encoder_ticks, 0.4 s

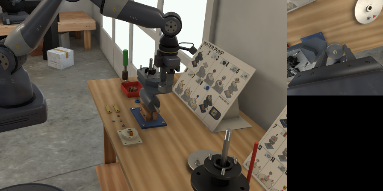R joints 35 49 54 0 77 -22, 531 -331 225, -1 0 -100, -22 -98 0, 52. Torso joints 501. Base. Camera -101 -1210 700, 47 77 -43, 86 -51 4
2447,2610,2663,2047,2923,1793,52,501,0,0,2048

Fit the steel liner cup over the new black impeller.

2351,2524,2681,2049,2994,1888,42,501,0,0,2048
